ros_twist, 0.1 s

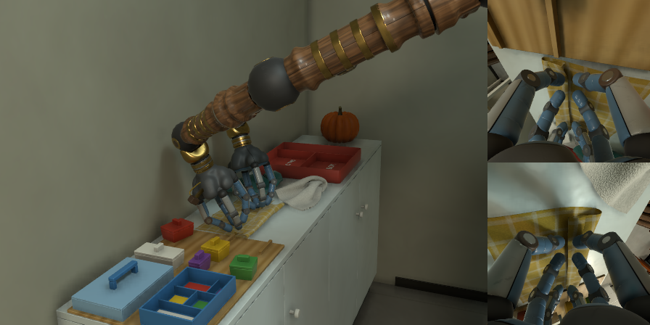R 710 -74 789, -37 20 -91, -63 66 40, 25, tips 0 -23 179, 23 0 179, 0 22 179, -22 0 179. L 713 88 789, -36 -21 -91, 63 67 -40, 25, tips 0 23 179, 22 0 179, 0 -22 179, -22 0 179. Base. Camera 59 1326 1391, 43 -86 -29, -90 -44 -4

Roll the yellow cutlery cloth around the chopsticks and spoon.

right_twist: {linear: {x: 0.007, y: -0.001, z: 0.007}, angular: {x: 0.00, y: 0.00, z: 0.00}}
right_gripper: {position: 0.025}
right_thumb: {thumb_x: 0.000, thumb_y: 0.000, thumb_z: 0.000}
right_index: {index_x: 0.000, index_y: 0.000, index_z: 0.000}
right_middle: {middle_x: 0.000, middle_y: 0.000, middle_z: 0.000}
right_ring: {ring_x: 0.000, ring_y: 0.000, ring_z: 0.000}
left_twist: {linear: {x: 0.008, y: -0.001, z: 0.008}, angular: {x: 0.00, y: 0.00, z: 0.00}}
left_gripper: {position: 0.025}
left_thumb: {thumb_x: 0.000, thumb_y: 0.000, thumb_z: 0.000}
left_index: {index_x: 0.000, index_y: 0.000, index_z: 0.000}
left_middle: {middle_x: 0.000, middle_y: 0.000, middle_z: 0.000}
left_ring: {ring_x: 0.000, ring_y: 0.000, ring_z: 0.000}
cmd_vel: {linear: {x: 0.000, y: 0.000}, angular: {z: 0.00}}
